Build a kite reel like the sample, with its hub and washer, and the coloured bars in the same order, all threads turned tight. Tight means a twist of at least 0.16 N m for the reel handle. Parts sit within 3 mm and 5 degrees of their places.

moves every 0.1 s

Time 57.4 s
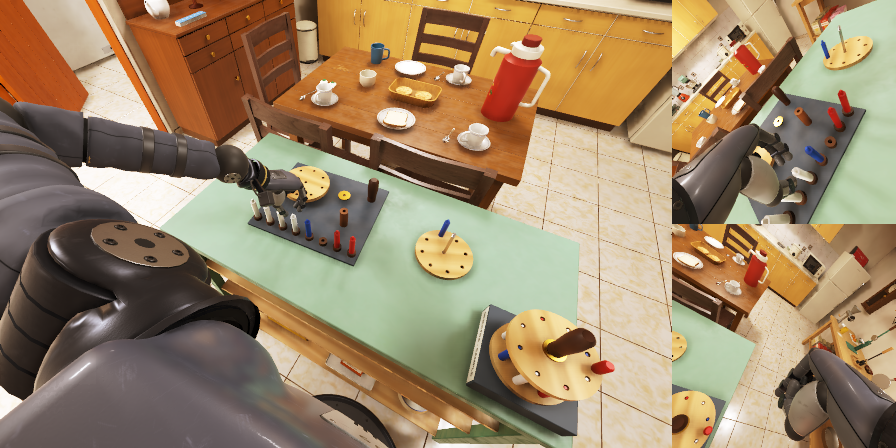C553 R624568276500600500563500577000t521544580i518548625m506544575r490540566l477539560e606504177 L468642366500600500421500439022t515471624i524435625m507435626r490460566l479461560e391550318 E539552

hold
L500502500
L500504499
L499510499
L499515499t500497501i500504500m500505500
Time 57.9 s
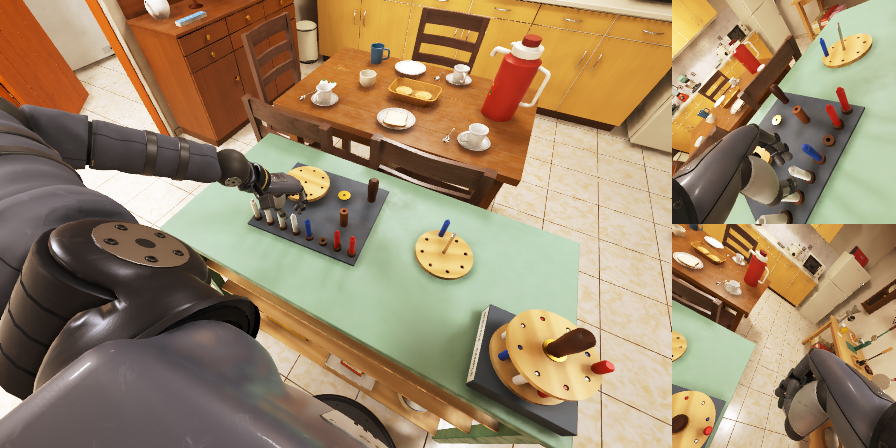C553 R624568276500600500563500577000t521544580i518548625m506544575r490540566l477539560e606504177 L468645365500600500421500439022t515471624i524435625m507435626r490460566l479461560e391551319 E539552

L500517500t500496501i500505500
L500515500t500496500m500506500
L500508500t500494500i500505500m500505500
Lt500496499i500501500m500502499
Lt501491498i499504499m499504498r500500498l500500498
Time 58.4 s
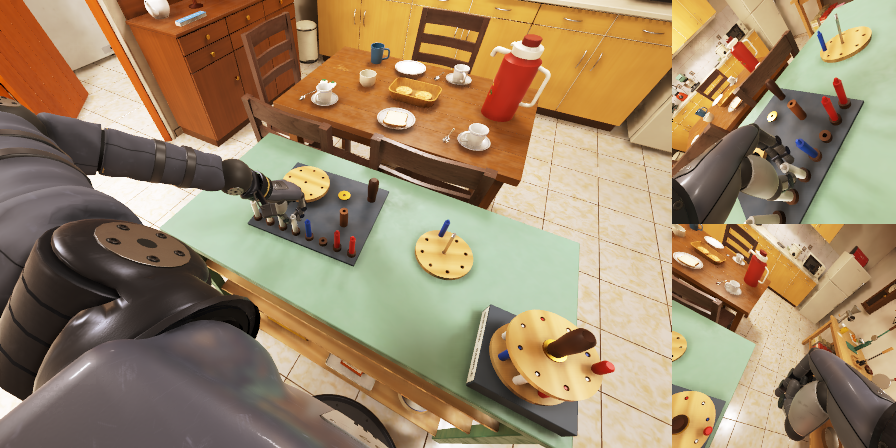C553 R624568276500600500563500577000t521544580i518548625m506544575r490540566l477539560e606504177 L468650365500600500421500439010t515466625i524441626m507441625r490460566l479461560e393554320 E539552

Lt501486495i499506498m499506497r500500497
Lt501484494i498508497m499508497l501500497
Li498509497r500500497
Lr500500497l501499497
Lm500507497
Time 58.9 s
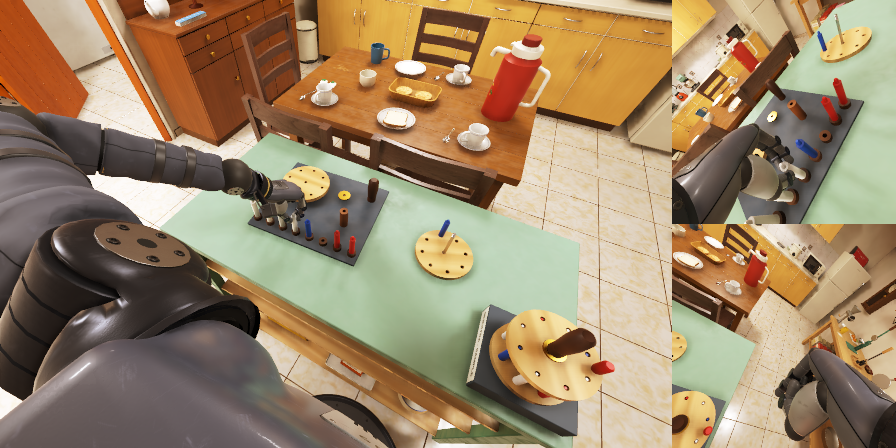C553 R624568276500600500563500577000t521544580i518548625m506544575r490540566l477539560e606504177 L468650365500600500421500439006t515463624i523441625m505443625r490460561l479460555e393554320 E539552

L500498500r500500497l500500498
L500491500l500500498
L500482500r500499497l500500498
L503468500500501500500
L508458499500503500500t500486495l500499498
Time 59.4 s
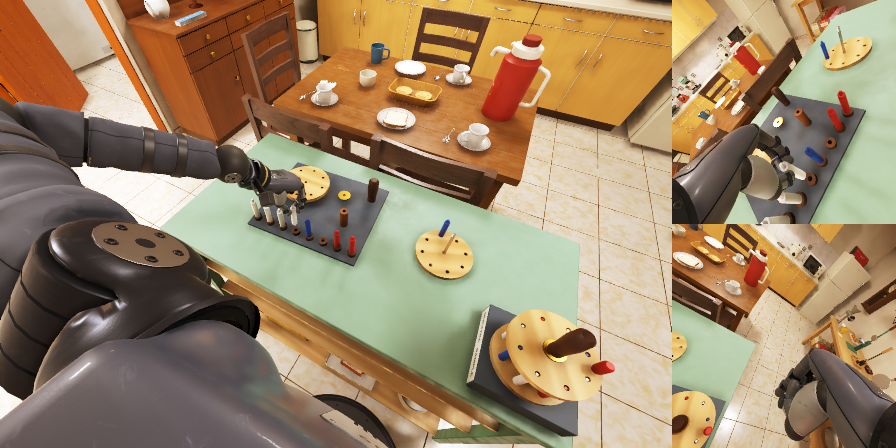C553 R624568276500600500563500577000t521544580i518548625m506544575r490540566l477539560e606504177 L469640365500600500420500440006t515463624i523442625m506443625r491459558l479460553e391550318 E539552

L518455498500504500500r499499498
L529458497500504500500
L541467497500503500500
L549477497499503500500
L553487497500504500500
